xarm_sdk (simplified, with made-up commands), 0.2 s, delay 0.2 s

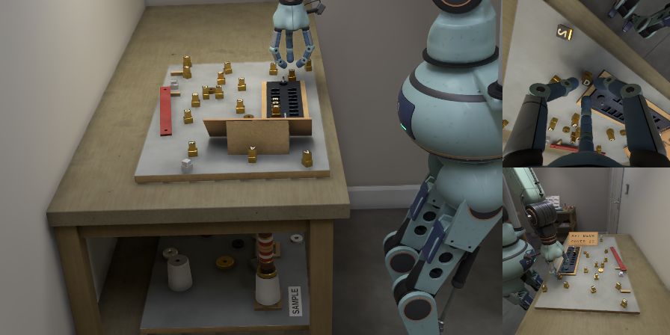R 351 -166 72, 1 -1 -100, -8 100 -1, 28, tips 0 -22 147, 19 11 146, -19 11 146. Base. Camera 390 1538 722, 4 -87 -49, -100 -2 -4
arm.set_servo_cartesian([351.3, -165.9, 71.8, -179.6, 0.6, -175.7])
arm.set_gripper_position(166)
arm.move_thumb(0.0, -21.9, 146.7)
arm.move_index(18.7, 10.9, 146.2)
arm.move_middle(-19.1, 11.1, 146.4)
base.move(0.0, 0.0, 0.0)

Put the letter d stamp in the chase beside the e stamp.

arm.set_servo_cartesian([350.7, -166.4, 68.8, -179.5, 0.6, -174.7])
arm.set_gripper_position(167)
arm.move_index(18.7, 11.1, 146.2)
arm.move_middle(-19.1, 11.3, 146.4)
base.move(-0.2, 0.1, 0.0)
